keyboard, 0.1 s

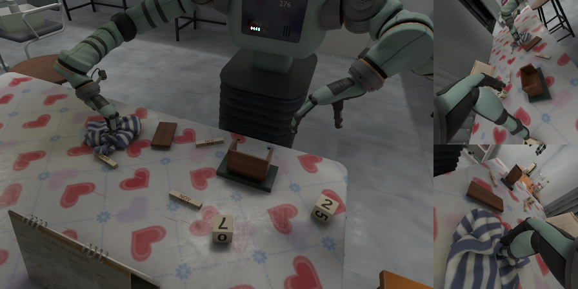R -292 495 616, 0 100 0, 79 0 -62, 0, tips 11 33 105, 18 41 105, 1 44 105. L 219 329 440, 0 100 0, 99 0 12, 81, tips 13 10 103, 18 -89 104, 3 -90 105. Base. Camera 530, 2 66 75, 100 -3 0

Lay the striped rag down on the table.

R> z56 thumb 0 -13 -2 index -1 6 -1 middle -1 7 -1
